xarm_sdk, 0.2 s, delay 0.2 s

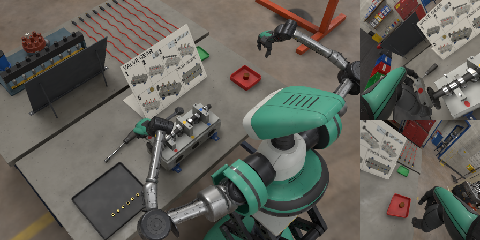R 472 -399 251, 0 0 -100, 97 -25 0, 23, tips 15 21 125, 15 73 125, 6 44 74, -10 40 66, -21 39 59. L 454 276 216, 0 0 -100, -100 -7 0, 55, tips 15 1 125, 15 -93 126, 7 -45 63, -10 -43 56, -22 -41 51. Base. Camera -263 698 1404, 47 -38 -80, -65 -76 -2
right.set_servo_cartesian([471.9, -399.0, 250.5, -179.9, 0.1, 75.4])
right.set_gripper_position(202)
right.move_thumb(14.9, 20.6, 124.7)
right.move_index(15.0, 73.2, 125.1)
right.move_middle(5.8, 43.5, 74.3)
right.move_ring(-9.6, 40.2, 65.6)
right.move_little(-21.3, 38.9, 59.4)
left.set_servo_cartesian([453.9, 276.0, 215.7, 179.9, -0.3, -86.1])
left.set_gripper_position(484)
left.move_thumb(14.8, 1.1, 124.6)
left.move_index(14.9, -92.6, 125.6)
left.move_middle(6.7, -44.6, 63.1)
left.move_ring(-9.8, -43.2, 55.7)
left.move_little(-21.9, -41.4, 50.8)
base.move(0.0, 0.0, 0.0)

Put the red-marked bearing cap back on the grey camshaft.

right.set_servo_cartesian([472.1, -399.3, 250.2, -179.9, 0.1, 75.4])
right.set_gripper_position(200)
right.move_thumb(15.0, 20.6, 124.7)
right.move_index(15.0, 73.4, 125.2)
right.move_middle(5.7, 43.6, 74.5)
right.move_ring(-9.7, 40.2, 65.1)
right.move_little(-20.7, 39.2, 59.6)
left.set_servo_cartesian([451.2, 204.3, 206.0, 179.8, -0.2, -86.6])
left.set_gripper_position(351)
left.move_thumb(15.4, -13.4, 125.6)
left.move_index(15.8, -77.3, 126.3)
left.move_middle(6.7, -44.6, 63.0)
left.move_ring(-9.9, -42.6, 55.9)
left.move_little(-21.4, -41.0, 51.2)
